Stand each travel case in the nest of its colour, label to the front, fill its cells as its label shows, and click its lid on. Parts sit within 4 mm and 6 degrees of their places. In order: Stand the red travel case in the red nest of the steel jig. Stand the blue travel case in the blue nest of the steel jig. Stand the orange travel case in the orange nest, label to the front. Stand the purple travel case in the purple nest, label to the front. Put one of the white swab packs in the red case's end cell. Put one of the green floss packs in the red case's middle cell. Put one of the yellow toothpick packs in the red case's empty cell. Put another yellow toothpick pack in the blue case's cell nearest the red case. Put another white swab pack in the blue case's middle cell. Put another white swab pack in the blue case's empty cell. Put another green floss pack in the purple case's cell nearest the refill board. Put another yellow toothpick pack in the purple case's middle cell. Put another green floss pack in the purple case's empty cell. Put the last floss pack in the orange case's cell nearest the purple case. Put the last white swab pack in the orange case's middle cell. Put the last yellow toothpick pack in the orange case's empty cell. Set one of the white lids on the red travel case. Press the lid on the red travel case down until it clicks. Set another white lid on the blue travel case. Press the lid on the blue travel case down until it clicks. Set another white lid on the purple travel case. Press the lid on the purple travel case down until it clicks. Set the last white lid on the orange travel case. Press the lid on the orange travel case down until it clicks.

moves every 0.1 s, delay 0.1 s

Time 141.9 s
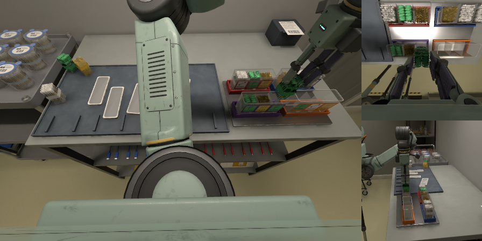C561 R575565321500600500600500503038e489528329 E499560

R500518500
R499522500
R499525500
R499524501
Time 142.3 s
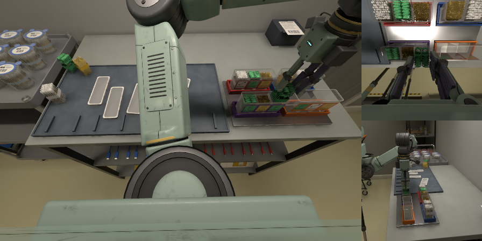C561 R575573321500600500600500503038e487531330 E499560

R500519500
R499511500
R500505500
R500501500
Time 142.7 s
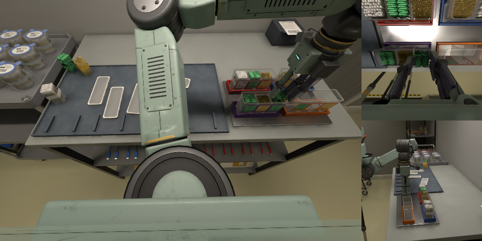C561 R575580322500600500600500503038e486534332 E499560

hold
hold
R500500500500500500511
hold
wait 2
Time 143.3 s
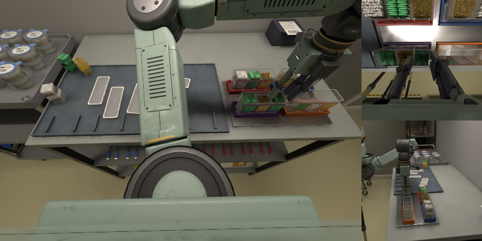C561 R575580322500600500600500503044e486534332 E499560

hold
hold
R496499502
R488496504
R475494507500500500496e477505498
